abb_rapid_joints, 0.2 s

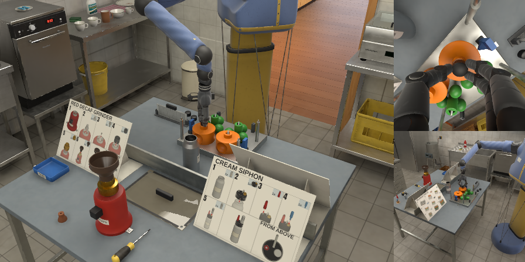R joints 80 63 -104 101 -68 -10 -50, 669 -498 150, 0 -1 -100, -100 6 0, 25, tips 0 -25 176, 15 22 178, -15 22 177. Torso joints 932. Base. Camera 2363 -852 1192, -83 15 -54, 19 98 -1
MoveAbsJ [79.5,63.5,-104.0,100.6,-68.1,-9.8,-50.3], vmax, fine, tool0;
g_MoveTo 25.0;
Set_thumb [0.0,-25.4,176.4];
Set_index [15.2,22.0,177.6];
Set_middle [-15.2,22.2,177.1];
Set_torso [931.7];
Set_base [0.0,0.0,0.0];

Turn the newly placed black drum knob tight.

MoveAbsJ [78.3,63.5,-102.2,100.5,-69.1,-9.9,-26.4], vmax, fine, tool0;
g_MoveTo 10.5;
Set_thumb [0.0,-7.4,169.4];
Set_index [15.2,7.2,172.6];
Set_middle [-15.2,10.4,173.3];
Set_torso [932.9];
